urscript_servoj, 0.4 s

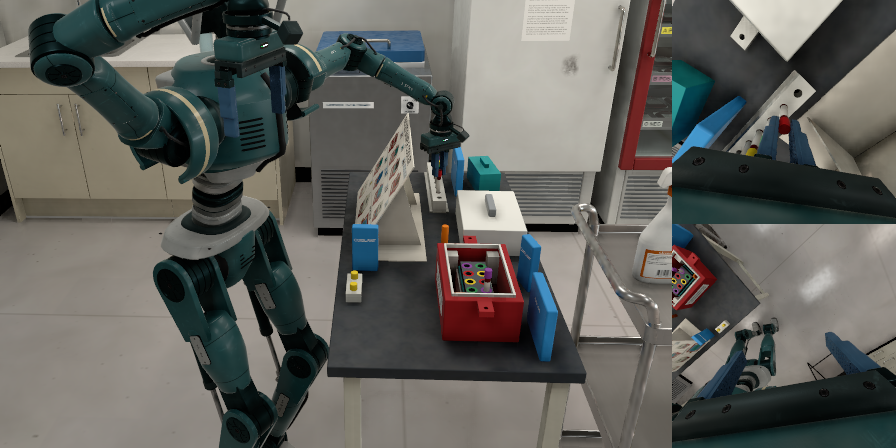R joints -6 132 37 92 -44 109 -153, 345 -335 571, 0 0 -100, 0 -100 0, 110. L joints 75 96 -103 84 -86 63 -49, 290 623 109, 0 1 -100, -58 -82 -1, 15. Torso joints 459. Base. Camera 915 -1107 880, -44 77 -46, 88 48 -2
servoj([-0.1091, 2.3100, 0.6382, 1.6126, -0.7639, 1.8984, -2.6674]) # right
rq_move(0) # right
servoj([1.3037, 1.6784, -1.7899, 1.4674, -1.4945, 1.0925, -0.8481]) # left
rq_move(219) # left
set_torso([0.459])
set_base([0.000, 0.000, 0.0000])

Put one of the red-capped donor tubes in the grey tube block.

servoj([-0.1081, 2.3088, 0.6379, 1.6133, -0.7643, 1.8987, -2.6674]) # right
servoj([1.3173, 1.7016, -1.7538, 1.4903, -1.5073, 1.1410, -0.8437]) # left
rq_move(234) # left
